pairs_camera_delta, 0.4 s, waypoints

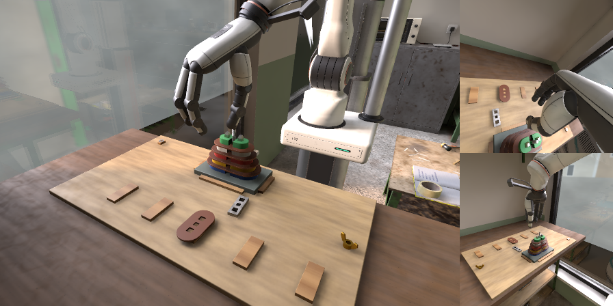R -26 -62 544, -2 89 45, -94 14 -32, 42, tips 21 35 176, 30 98 178, 5 98 178, -18 99 173, -40 102 155. Base. Camera 380, 1 -88 -47

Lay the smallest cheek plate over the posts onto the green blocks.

position x=-20 y=+55 z=-47 rotation rx=+0.1 ry=+24.0 rz=+12.9 grip=+1 thumb thumb_x=+0 thumb_y=+0 thumb_z=+0 index index_x=+0 index_y=+1 index_z=+0 middle middle_x=+0 middle_y=+0 middle_z=+0 ring ring_x=+0 ring_y=+0 ring_z=+0 little little_x=+0 little_y=+0 little_z=+0 | base forward=+0 left=+0 turn_left=+0.0
